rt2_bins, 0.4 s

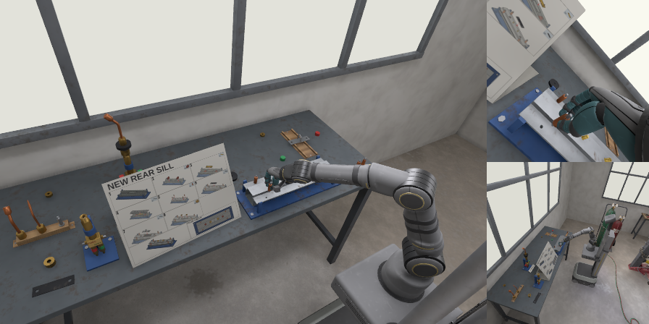R 531 233 124, 9 2 -100, 100 -1 9, 6, tips 12 31 104, 20 49 106, 4 49 105. Base. Camera -88 748 960, 63 -39 -67, -48 -88 7

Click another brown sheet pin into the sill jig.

0 128 130 121 129 127 128 255 128 128 128 128 128 128 128 128 128 128 128 128
